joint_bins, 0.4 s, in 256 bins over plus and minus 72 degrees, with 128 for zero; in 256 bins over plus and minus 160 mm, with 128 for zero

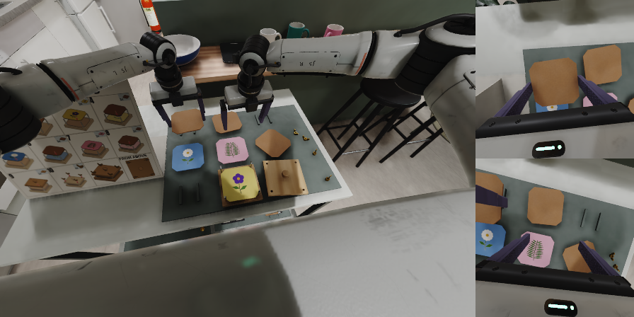R joints 93 27 -101 88 -99 73 58, 557 -111 104, 23 2 -97, 9 -100 0, 128. L joints 88 14 -95 59 -96 78 52, 619 98 95, 16 1 -99, 9 -100 0, 117. Torso joints 372. Base. Head -10 57. Camera 138 -13 527, 53 -10 -84, -18 -98 0

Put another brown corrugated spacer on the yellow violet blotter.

124 121 131 96 131 122 101 255 130 132 127 164 124 132 158 231 128 128 128 128 128 128
